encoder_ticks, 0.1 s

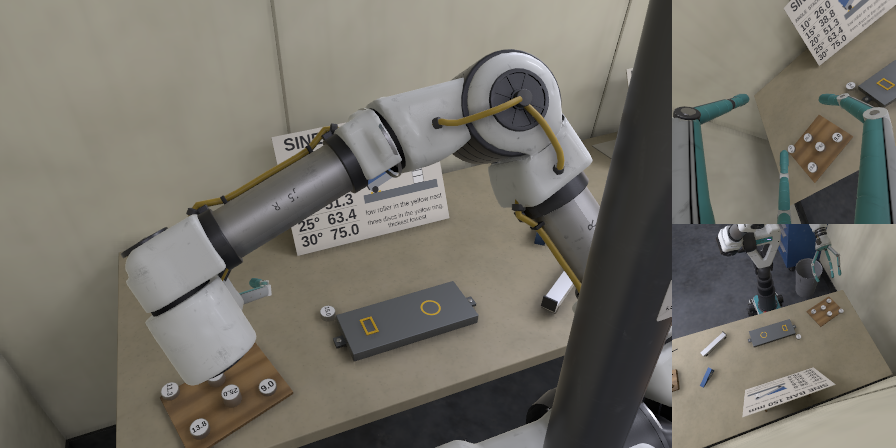R joints 147 -16 -95 92 -93 86 88, 449 262 319, 82 0 -57, -54 -34 -77, 118, tips 0 -66 199, 57 33 199, -57 33 199. Torso joints 293. Camera -129 224 853, 75 -22 -62, -32 -95 -6
3724,1868,970,3090,995,3027,3044,118,0,-66,199,57,33,199,-57,33,199,293

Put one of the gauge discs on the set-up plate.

3704,1887,963,3136,964,2988,3062,97,0,-54,199,46,26,199,-46,26,199,293
